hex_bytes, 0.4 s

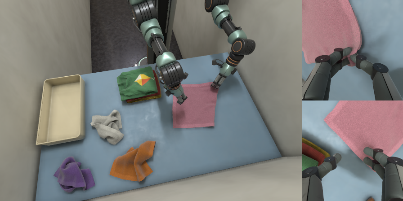R 121 652 309, 21 97 9, 71 -9 -70, 45, tips 0 -32 146, 12 30 147, -12 31 147. L 364 708 408, -21 93 -30, 51 36 78, 0, tips 0 3 145, 12 -9 148, -12 -10 146. Base. Camera 760, 0 92 40, 100 0 0

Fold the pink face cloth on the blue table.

800800800800800800A388008008008008008008008008007856D887180A7E47EEFFF8008008008008008008008008006BE8BA7ED
